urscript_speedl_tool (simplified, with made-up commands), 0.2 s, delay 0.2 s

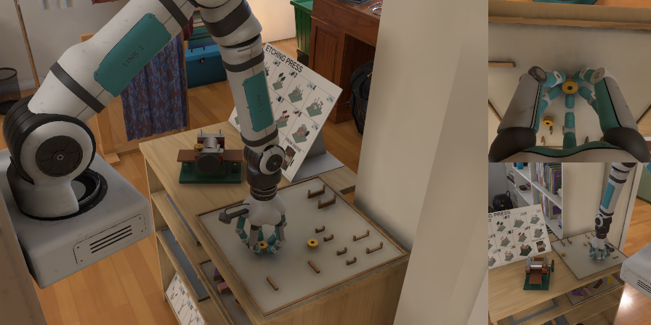R 39 813 878, 0 100 0, 41 0 91, 34, tips 0 -25 146, 23 -8 147, 15 20 147, -14 20 147, -23 -8 147. Base. Camera 842, 0 55 83, 100 1 0

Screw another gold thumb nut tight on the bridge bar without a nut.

speedl(in_tool([0.000, 0.000, 0.000, 0.00, 0.00, 0.00]), a=5)
rq_move(214)
set_thumb([0.000, 0.020, 0.000])
set_index([-0.025, 0.010, 0.000])
set_middle([-0.016, -0.020, 0.000])
set_ring([0.015, -0.026, 0.000])
set_little([0.026, 0.010, 0.000])
set_base([0.000, 0.000, 0.00])
